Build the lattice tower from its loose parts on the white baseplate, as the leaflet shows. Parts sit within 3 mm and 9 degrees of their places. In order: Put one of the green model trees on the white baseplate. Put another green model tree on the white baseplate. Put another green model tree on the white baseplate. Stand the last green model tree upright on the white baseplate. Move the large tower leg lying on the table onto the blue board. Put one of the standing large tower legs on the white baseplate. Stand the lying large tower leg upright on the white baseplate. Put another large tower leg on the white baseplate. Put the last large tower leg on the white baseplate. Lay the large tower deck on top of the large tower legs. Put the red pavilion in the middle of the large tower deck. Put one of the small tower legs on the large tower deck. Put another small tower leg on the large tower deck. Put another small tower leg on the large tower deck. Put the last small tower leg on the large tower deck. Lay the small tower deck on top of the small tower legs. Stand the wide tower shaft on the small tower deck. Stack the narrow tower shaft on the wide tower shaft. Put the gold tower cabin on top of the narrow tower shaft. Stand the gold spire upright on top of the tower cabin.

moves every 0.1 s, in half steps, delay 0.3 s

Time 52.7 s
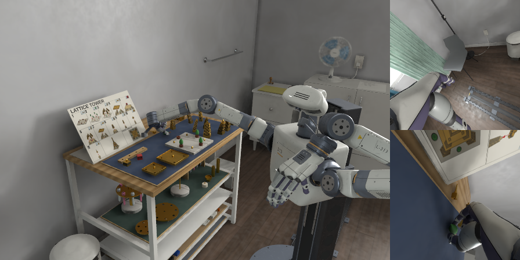C523 R459693693561571536449500586006t515532623i516562624m506543570r490540562l479539556e519629639 L565623434500600500593500536096t515512623i521394624m504394625r487393622l472396602e661611429

R509462495490492517500
R517470492483490527500i502486496m500500497r500501498l500501498
R521476490479488530500
R523482486477488532500e584446564
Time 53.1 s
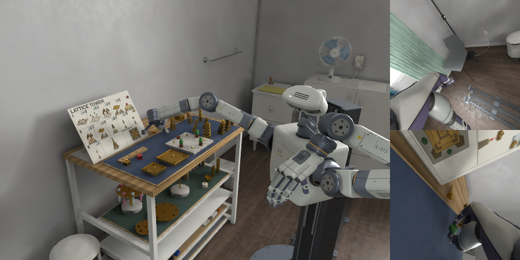C523 R459688692558573536447500585006t515532623i516563624m507543566r491540559l479539553e520626640 L565623434500600500593500536096t515512623i521394624m504394625r487393622l472396602e661611429

R524484484475488532500m500501499r499501499l500501499e587460562
R524484484475488530500
R523484486475486530500
R521484486475486530500m500501499r500502499l500501500
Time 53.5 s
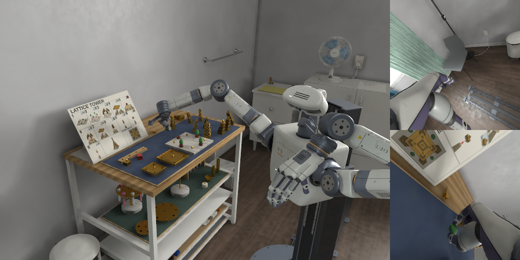C523 R462684690539587529441500581006t515532623i515563625m507543564r491541557l479540552e535614651 L565623434500600500593500536096t515512623i521394624m504394625r487393622l472396602e661611429

R521486486475488530500
R521486486473488530500
R521486486473488528500
R521486486471486527500
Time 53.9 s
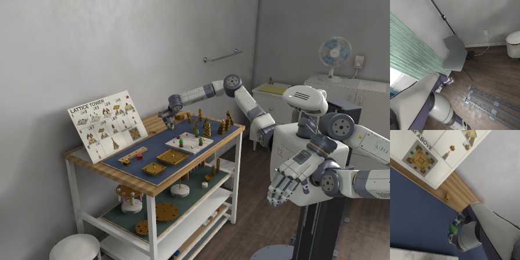C523 R466681686518597516434500575006t515532623i515563625m507545563r490542556l478541551e552610663 L565623434500600500593500536096t515512623i521394624m504394625r487393622l472396602e661611429

R521486486471486525500
R521486488471488525500e572508525
R521486488471488525500e568510520
R521488488470488525500e567516518
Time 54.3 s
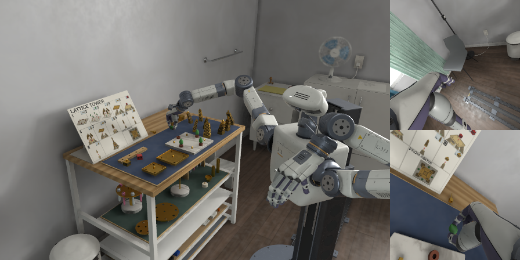C523 R469679683501600501428500570007t515532623i515563625m507545562r490543556l478542551e568613673 L565623434500600500593500536096t515512623i521394624m504394625r487393622l472396602e661611429

R521490488470486525500
R521488490468486523500
R521488488468486523500
R521490488468488521500
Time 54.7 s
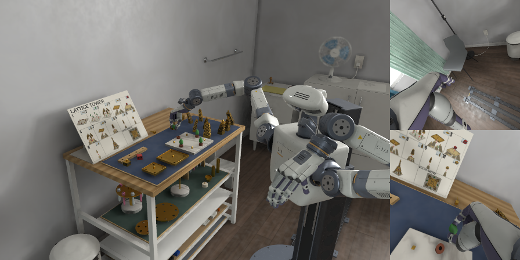C523 R472676679482596478422500562007t515532623i515563625m507545562r490543556l478542551e581616677 L565623434500600500593500536096t515512623i521394624m504394625r487393622l472396602e661611429

R521494486468488521500
R519502488466486521500
R515512489466486521500
R511516495472490515500
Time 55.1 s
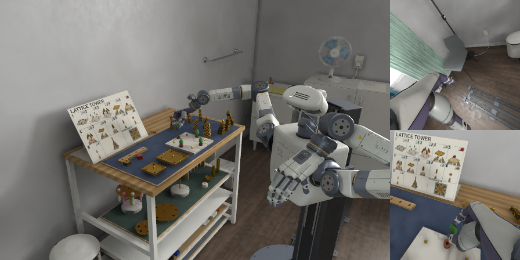C523 R476674676471585457417500555007t515532623i515563625m507545562r490543556l478542551e592623681 L565623434500600500593500536096t515512623i521394624m504394625r487393622l472396602e661611429

hold
R502502498496498502500
R500500498
R500500500
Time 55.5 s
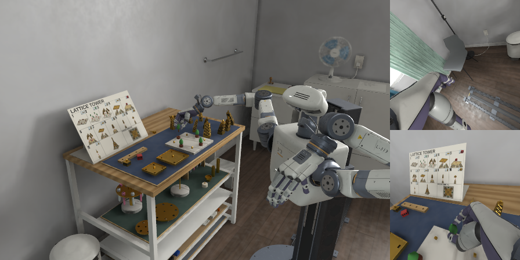C523 R479675674465571438413500549007t515532623i515563625m507545562r490543556l478542551e599637684 L565623434500600500593500536096t515512623i521394624m504394625r487393622l472396602e661611429

R500502502
R500510500
R498522498
R498528496
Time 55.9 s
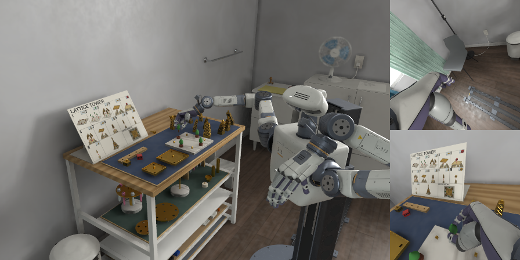C523 R479675674466570438412500548007t515532623i515563625m507545562r490543556l478542551e599638685 L565623434500600500593500536096t515512623i521394624m504394625r487393622l472396602e661611429

R498528496
R498524498
R498520498
R500516500
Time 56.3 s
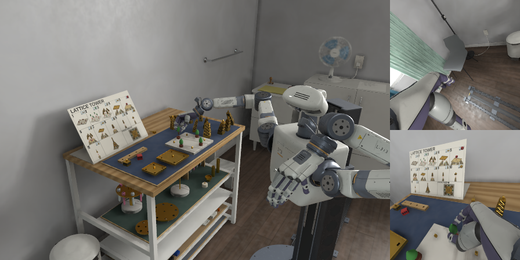C523 R479679673466570438412500548007t515532623i515563625m507545562r490543556l478542551e599639685 L565623434500600500593500536096t515512623i521394624m504394625r487393622l472396602e661611429

R500516500
R500516500
R500514500
R500508500
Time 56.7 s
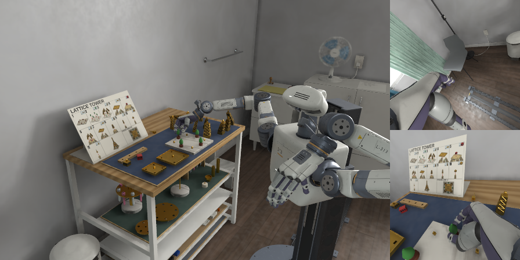C523 R478683673466570438412500548007t515532623i515563625m507545562r490543556l478542551e598640685 L565623434500600500593500536096t515512623i521394624m504394625r487393622l472396602e661611429

R500504500
hold
hold
R500502500t500506498i501493498
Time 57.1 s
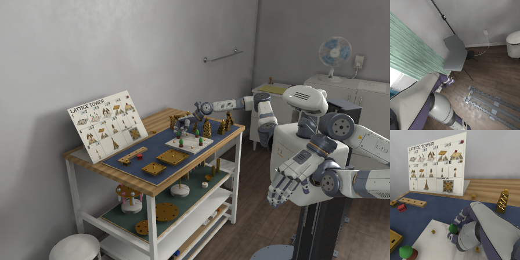C523 R478685673466570438412500548007t515532623i515563625m507545562r490543556l478542551e598641685 L565623434500600500593500536096t515512623i521394624m504394625r487393622l472396602e661611429

Rt499500500i500500501
R500500500t500498500i500502500
Rt500496500i500504500
Rt500494500i500506499m500500502r500499502l500499501
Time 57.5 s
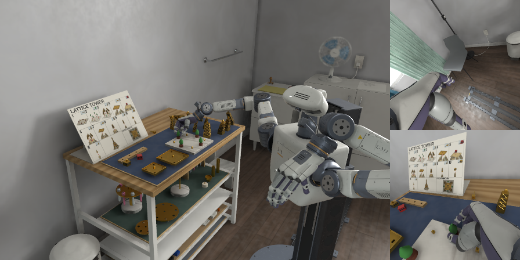C523 R478685673466570438412500548007t515532623i515563625m507545562r490543556l478542551e598641685 L565623434500600500593500536096t515512623i521394624m504394625r487393622l472396602e661611429

R500496502500500502500t500494500m500499506r500500504l500499504
R505480509t500495501i500503501r500499503l500499503
R508460517i500501501m500500506r500497504l501499505
R512436521m500500506r500497504
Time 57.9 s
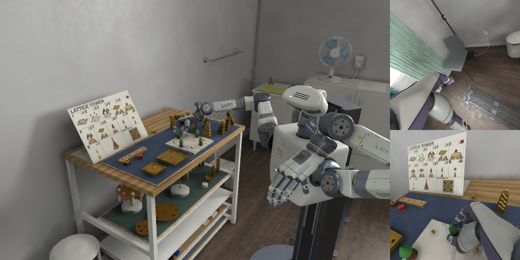C523 R478685673466570438412500548015t515527624i515568625m507545563r490542557l478541552e598641685 L565623434500600500593500536096t515512623i521394624m504394625r487393622l472396602e661611429

R512420521l501499504
R511420515m499499503r500500502
R505434509r500500502
R502462504m500500501l500500501
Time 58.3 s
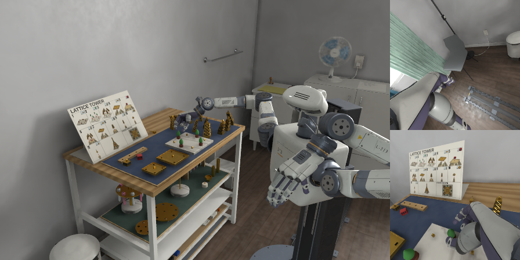C523 R480676676465570438412499548020t515523624i515570626m507544572r490539563l479540557e600640685 L565623434500600500593500536096t515512623i521394624m504394625r487393622l472396602e661611429

R500484502r500500502
Rr500501501
Rr500501501
hold
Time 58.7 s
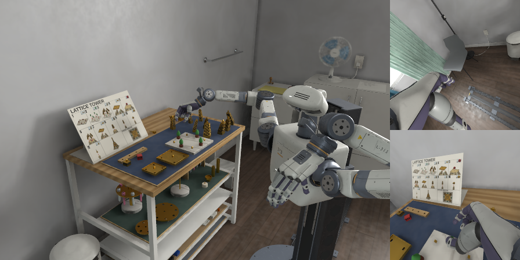C523 R481665678465570438412499548019t515523625i515570626m506543574r490539565l479539559e601638684 L565623434500600500593500536096t515512623i521394624m504394625r487393622l472396602e661611429

R500502500
Re500490500 L500502500e500498496
Re500482500 Le503496492
Re500476500 Le503492490
Re500476502 Le503490488
Re500472502 Le503490486
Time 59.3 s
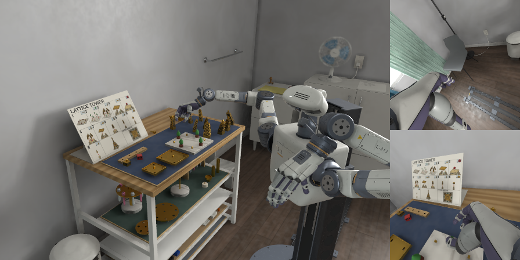C523 R481665678465570438412499548019t515523625i515570626m507544574r490540566l479539560e601637684 L565623434500600500593500536096t515512623i521394624m504394625r487393622l472396602e661611429

Re498470502 Le503488484
Re498468502 Le503488484
Re498468502 Le503488486
Re498470502 Le501490486
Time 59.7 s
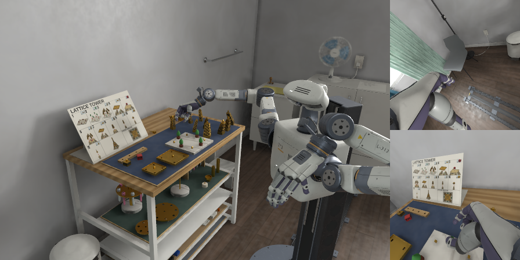C523 R481665678465570438412499548019t515523625i515570626m507544574r490540566l479539560e601632685 L565623434500600500593500536096t515512623i521394624m504394625r487393622l472396602e662609426

Re498474502 L500500500e501492488
Re498478502 Le499494490
R500500500e498484502 L500500500e499496492
Re496490502 L500498500
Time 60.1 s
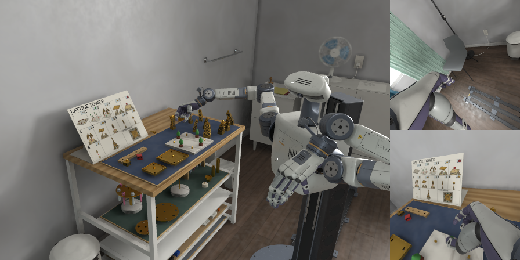C523 R481665678465570438412499548019t515523625i515570626m507544574r490540566l479539560e601626685 L565624434500600500593500536096t515512623i521394624m504394625r487393622l472396602e663607424

L500498500
hold
hold
R500498500
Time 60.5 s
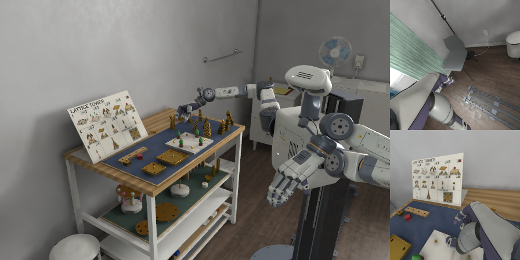C523 R481665678465570438412499548019t515523625i515570626m507544574r490540566l479539560e600623685 L565623434500600500593500536096t515512623i521394624m504394625r487393622l472396602e663606422

hold
hold
B496497501
B486490505
B473481511
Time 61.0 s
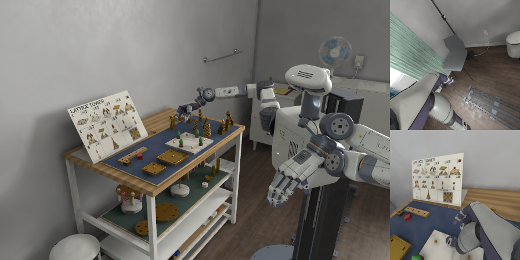C523 R481665678465570438412499548019t515523625i515570626m507544574r490540566l479539560e600623685 L565623434500600500593500536096t515512623i521394624m504394625r487393622l472396602e663606422

B462473515
B454468518
B452468518
B455471518
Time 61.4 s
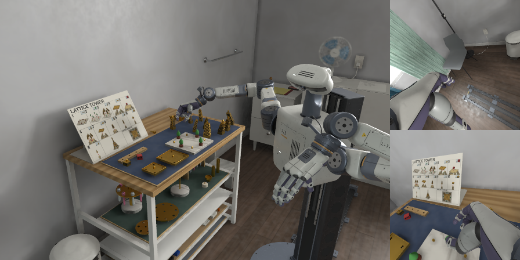C523 R482665680466571438412499547019t515523625i515570626m507544574r490540566l479539560e602623690 L570624437500600501593499537096t515512623i521394624m504394625r487393622l472396602e668606427

B463477515
B474484510
B488493504
hold
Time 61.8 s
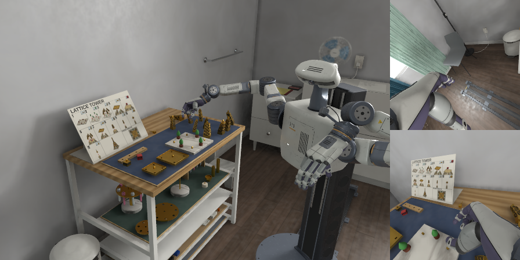C523 R491665694470570435409499542019t515523625i515570626m507544574r490540566l479539560e608623708 L592623457500600500591500542096t515512623i521394624m504394625r487393622l472396602e688606449

hold
hold
hold
hold
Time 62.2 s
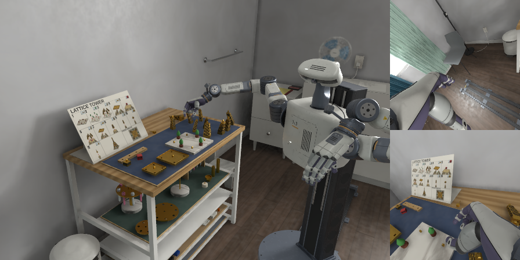C523 R492665696470570435409499541019t515523625i515570626m507544574r490540566l479539560e611623714 L597623461500600500590500543096t515512623i521394624m504394625r487393622l472396602e695606456

hold
hold
hold
B495497500
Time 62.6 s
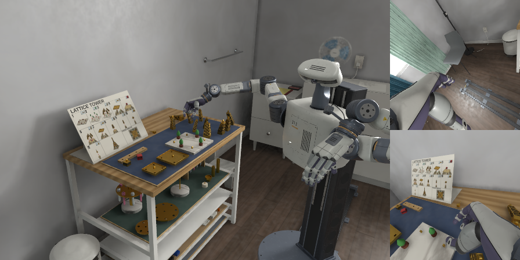C523 R492665696470570435409499541019t515523625i515570626m507544574r490540566l479539560e610623713 L596623460500600500590500543096t515512623i521394624m504394625r487393622l472396602e694606456

B486491500
B474484500
B462478501
B454473501
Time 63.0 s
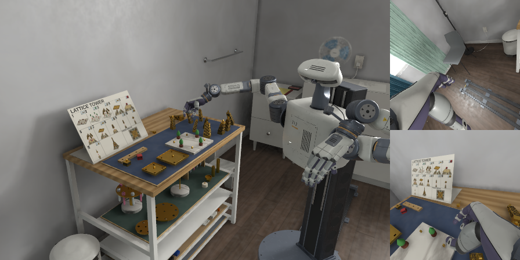C523 R493665697471570435409499541019t515523625i515570626m507544574r490540566l479539560e611623714 L597624461500600500590500543096t515512623i521394624m504394625r487393622l472396602e695606457

B448470501
B445468500
B443466501
B444467501
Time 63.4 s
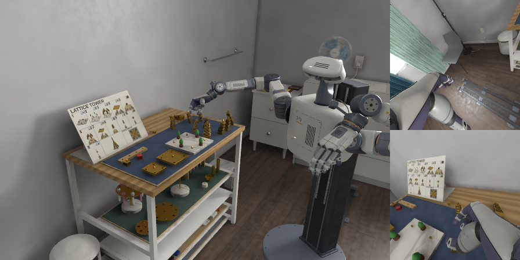C523 R503665713471570435409499541019t515523625i515570626m507544574r490540566l479539560e620623728 L608623477500600500590500543096t515512623i521394624m504394625r487393622l472396602e704606470

B449470501
B457475500
B465480500
B474485500
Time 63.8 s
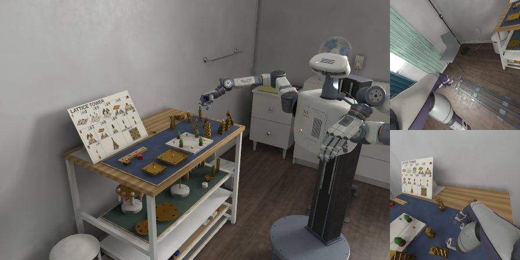C523 R518665735471570435409499540019t515523625i515570626m507544574r490540566l479539560e634623750 L623623500500600500590500544096t515512623i521394624m504394625r487393622l472396602e719606493

B486492501
hold
hold
hold
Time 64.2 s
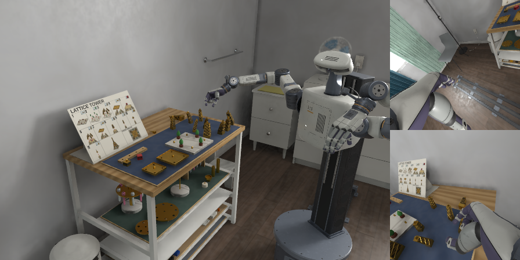C523 R527665748471570435409499540019t515523625i515570626m507544574r490540566l479539560e644623765 L632623513500600500590500544096t515512623i521394624m504394625r487393622l472396602e729606508

hold
hold
hold
hold
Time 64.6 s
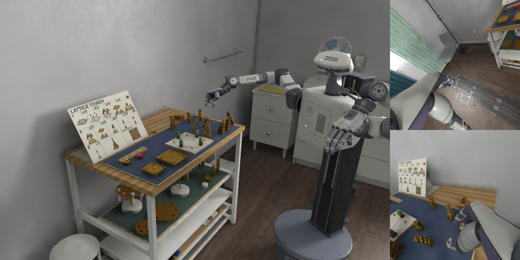C523 R526665747471570435408499540019t515523625i515570626m507544574r490540566l479539560e645623766 L632624512500600500590500544096t515512623i521394624m504394625r487393622l472396602e730606509

hold
R486500503508490497500t500494500i500507500
R471498505519478492500
R459500504525470490500
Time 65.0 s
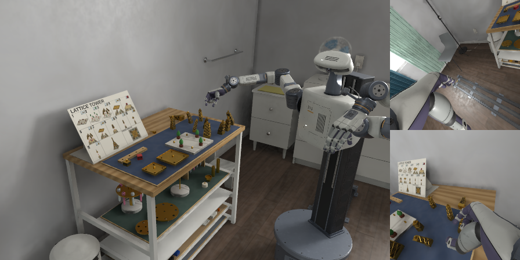C523 R527665748471570435408499540019t515523625i515570626m507544574r490540566l479539560e645623766 L632623512500600500590500544096t515512623i521394624m504394625r487393622l472396602e730606509

R459500504527470490500
R461500504527472492500
R463498505527472492500
R463498505527472494500
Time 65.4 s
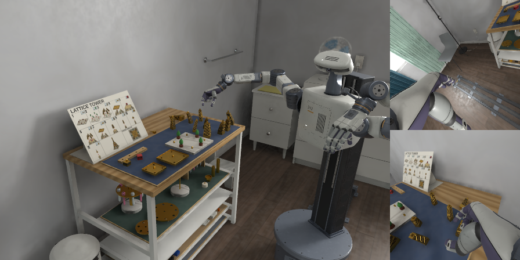C523 R523665749481577439404500529028t515517625i515577626m506544574r490540566l479539560e637624766 L632623513500600500590500544096t515512623i521394624m504394625r487393622l472396602e730606509

R464500503526470496500
R464500503528470499500
R464500503528472499500
R463500505528472501500
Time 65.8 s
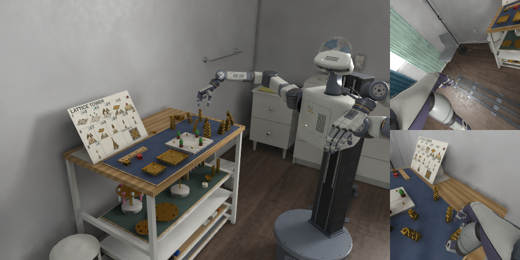C523 R515665750497589454400501508029t515517625i515577626m506544574r490540566l479539560e624626764 L632623512500600500590500544096t515512623i521394624m504394625r487393622l472396602e730606509

R464500503528472501500
R464500503528470503500
R466500503528470505500
R466502503528472507500
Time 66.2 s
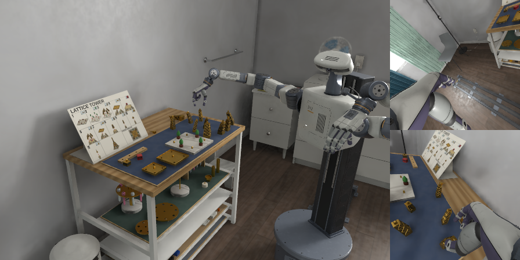C523 R508666752505596471401502488029t515517625i515577626m506544574r490540566l479539560e611629760 L632623512500600500590500544096t515512623i521394624m504394625r487393622l472396602e730606509

R468502503528472507500
R466502503525472508500
R468502503525470510500
R466502503525470512500
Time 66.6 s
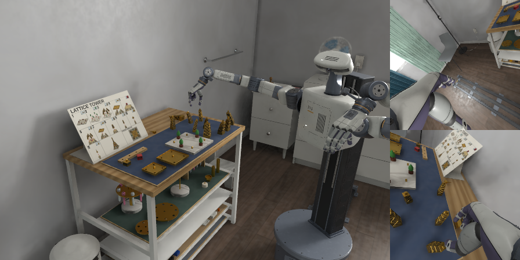C523 R501666753506599491405503469029t515517625i515577626m506544574r490540566l479539560e601632755 L632623512500600500590500544096t515512623i521394624m504394625r487393622l472396602e730606509

R468504503525470512500
R470506503525472512500
R470506503525472514500
R469506505523472516500
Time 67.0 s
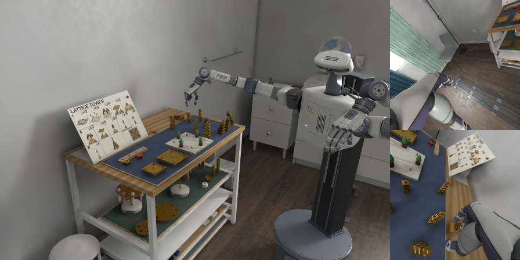C523 R495667754499600508413503452029t515517625i515577626m506544574r490540566l479539560e594634751 L632623512500600500590500544096t515512623i521394624m504394625r487393622l472396602e730606509

R469508505522470518500
R471510505520472518500
R472512503520472518500
R473518506518472520500
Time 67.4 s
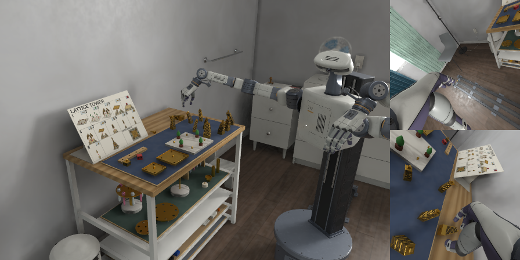C523 R488668756487596523423504436029t515517625i515577626m506544574r490540566l479539560e589635747 L632623512500600500590500544096t515512623i521394624m504394625r487393622l472396602e730606509

R477522506518470520500
R487528505518470522500
R494532503516472522500
R500536502514470523500
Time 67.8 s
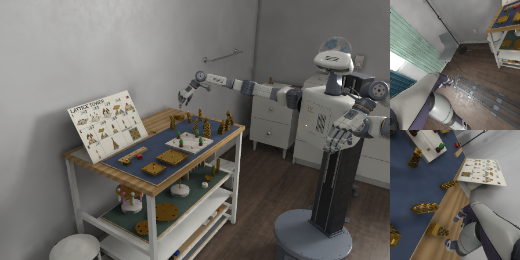C523 R482670757469590531437505423029t515517625i515577626m506544574r490540566l479539560e588636746 L632623512500600500590500544096t515512623i521394624m504394625r487393622l472396602e730606509

R500536502512470523500
R498536504512470525500
R495534506510474523500
R496524504506482517500
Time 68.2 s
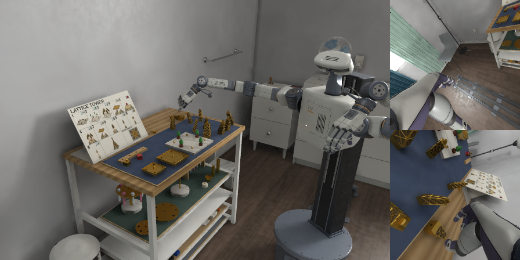C523 R480675757453582532450505413029t515517625i515577626m506544574r490540566l479539560e592638749 L632623512500600500590500544096t515512623i521394624m504394625r487393622l472396602e730606509

R498510502
hold
hold
hold
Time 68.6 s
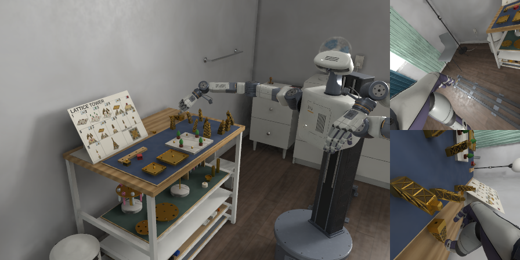C523 R479681758436572528465505406029t515517625i515577626m506544574r490540566l479539560e595639751 L632623512500600500590500544096t515512623i521394624m504394625r487393622l472396602e730606509

R495514506
R489526509498502498500
R485536511
R483536510
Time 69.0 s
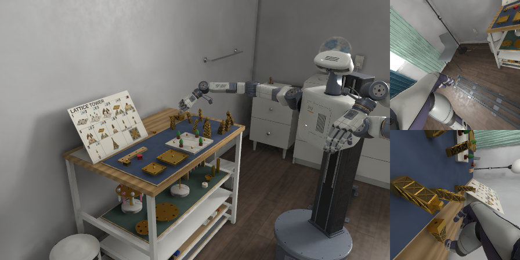C523 R479681758435571528466505406029t515517625i515577626m506544574r490540566l479539560e595639751 L632623512500600500590500544096t515512623i521394624m504394625r487393622l472396602e730606509

R485536509
R485532507t500505500i500495500
R487526505t500507499i500494499
R489520505t500504500i500496500
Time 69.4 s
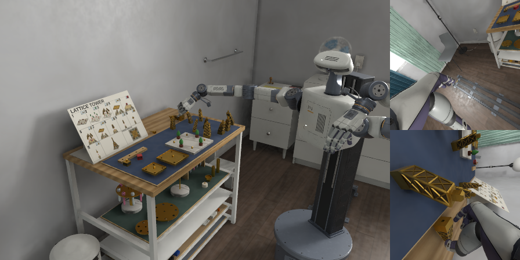C523 R476688760436572527465505406029t515517625i515577626m506544574r490540566l479539560e590643747 L632623512500600500590500544096t515512623i521394624m504394625r487393622l472396602e730606509

Rt500507499i500493499m500500499r500500499l500500499
Rt500499500i500501500m499500500r499500500l501500500
R500500500i500501500r500500501
Rt500502500i500497500m500500501r500500501
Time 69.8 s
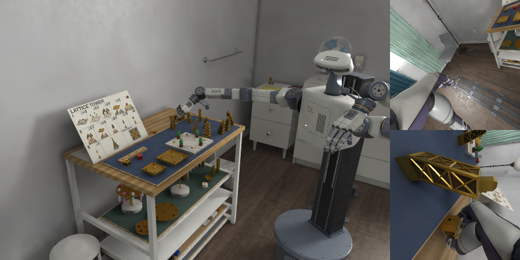C523 R474693761436572527465505406021t515522624i515572625m506544574r490540566l479539560e586646743 L632623512500600500590500544096t515512623i521394624m504394625r487393622l472396602e730606509

Ri499496500
Rt500504500
Rt500503500i500496500
Rt500498500
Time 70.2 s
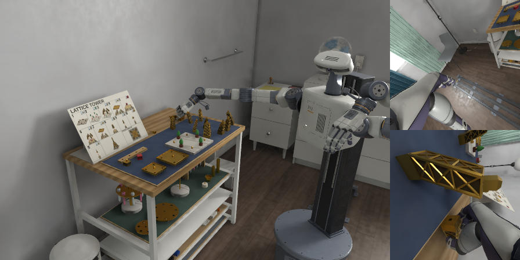C523 R474693761436572527465505406018t515524624i516570625m506543574r490540566l479539560e585647742 L632623512500600500590500544096t515512623i521394624m504394625r487393622l472396602e730606509

Rt500499500i500499500
Rt501509498i501492498m500500499r500500498l500500499
Rt501518496i502484495m500500497r500500497l500500497
Rt502523494i503479493r500500497
Rm500500497r500500497l501500497
R500492500t502522493i504478492m500500497r500500497
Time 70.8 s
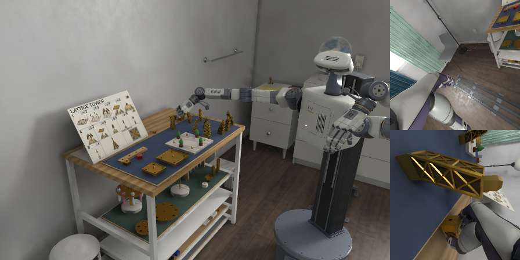C523 R474693761436572528465505406015t515525624i515566625m506543574r490540566l479539559e585647742 L632623512500600500590500544096t515512623i521394624m504394625r487393622l472396602e730606509

R500478500m500500497r500500497l500500498
R502456500m500500497r500500497l500500498
R504436498e514470517
R513418495500504500500m500500497r500501497l500501498e529458533
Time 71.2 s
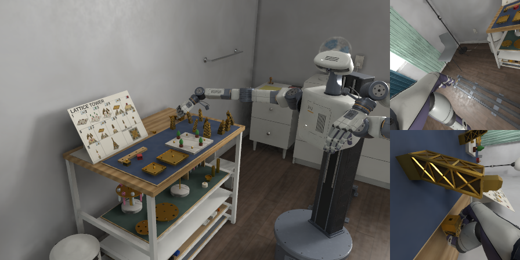C523 R474693761436572528465505406012t515528624i515566625m506544570r490540562l479539556e585647742 L632623512500600500590500544096t515512623i521394624m504394625r487393622l472396602e730606509

R525408488498512500500
R540410482500520500500m500500497l500501498
R557420473500530500500
R569438466500536500500m500501498r499501499l500501499
